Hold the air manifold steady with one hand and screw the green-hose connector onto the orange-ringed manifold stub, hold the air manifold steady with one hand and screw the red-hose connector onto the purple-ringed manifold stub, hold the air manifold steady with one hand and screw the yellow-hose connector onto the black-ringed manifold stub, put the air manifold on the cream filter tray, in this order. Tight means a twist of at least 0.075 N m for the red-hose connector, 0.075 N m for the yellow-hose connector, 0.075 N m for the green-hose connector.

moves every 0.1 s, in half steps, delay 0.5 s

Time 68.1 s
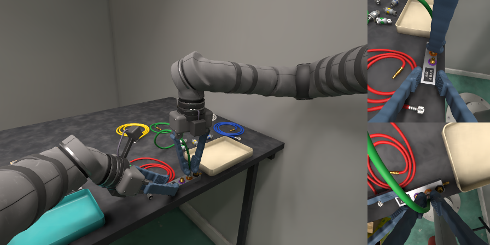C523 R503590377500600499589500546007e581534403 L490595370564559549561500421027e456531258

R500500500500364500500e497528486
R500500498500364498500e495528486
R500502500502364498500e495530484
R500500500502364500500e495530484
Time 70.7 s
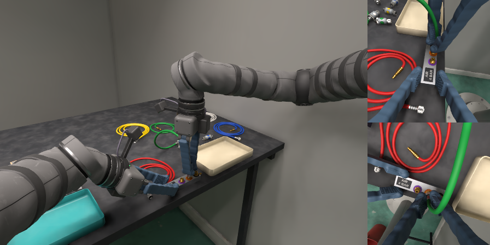C523 R503590377500600499557500582006e581536403 L490595370564559550561500421027e456531258

hold
R500500502500500500510
R500500502500492500508
R500500500500452500500
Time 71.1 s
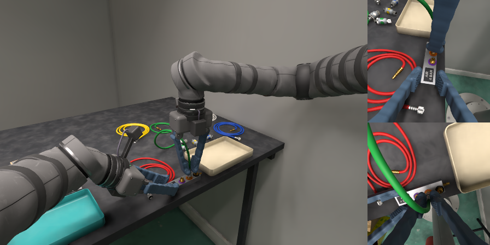C523 R503590377500600499589500545006e581534403 L490595370564559550561500421027e456531258

R500498500500408500500
R500500498500376500500e499524490
R500500500500366500500e499528488
R500502500500364500500e499532486
R500500500500364500500e497528486
R500500500500364500500e495530486
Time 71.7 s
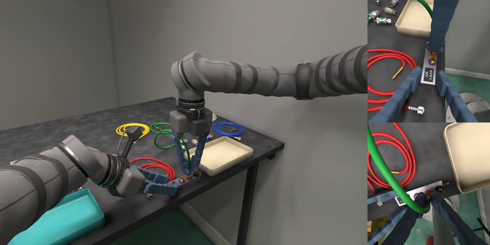C523 R503590377500600499582501557014e582535403 L490595369564559549561500421027e456531258

R500500500502366498500e495530484
R500500500502366500500e495530484
R500500500502372500500e495530484
R500500500500410500500
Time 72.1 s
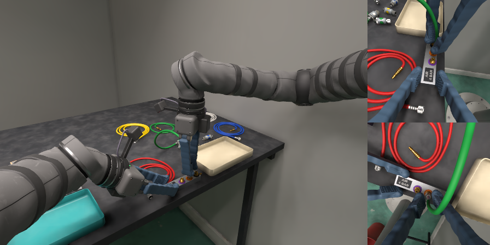C523 R503590377500600499516501599014e581540401 L490595369564559549561500421027e456531258

R500500500500454498500
hold
hold
hold
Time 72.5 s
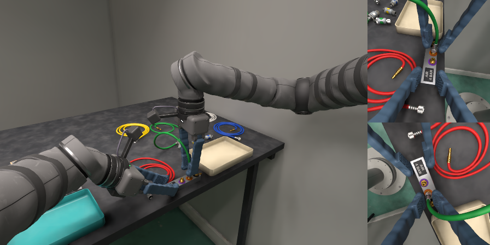C523 R503590377500600499439501579014e581545398 L490595369564559549561500421027e456531258

R500500500500500500486
R500500500500508500500
R500500500500546502500
R500500500500590502500e505480512
